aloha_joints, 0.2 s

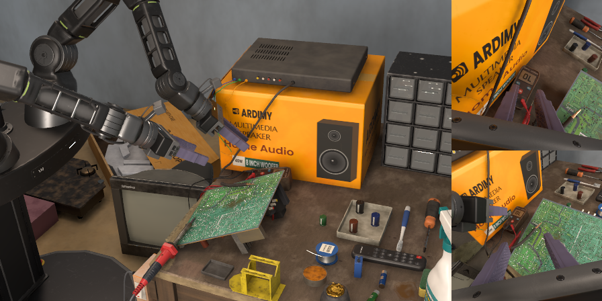R joints 18 37 35 117 26 -2 101, 579 50 927, 49 62 -61, 79 -61 0, 60. L joints 9 35 15 115 68 -44 121, 627 234 865, 62 29 -73, 45 -89 3, 29. Torso joints 532. Camera 1281 -1201 1785, -38 77 -51, 91 41 -6
[0.150, 0.612, 0.257, 2.015, 1.182, -0.763, 2.103, 0.26, 0.317, 0.643, 0.609, 2.036, 0.452, -0.033, 1.760, 0.55, 0.532]

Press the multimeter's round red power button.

[0.137, 0.555, 0.265, 2.101, 1.108, -0.776, 2.127, 0.46, 0.315, 0.643, 0.608, 2.036, 0.453, -0.033, 1.760, 0.55, 0.532]
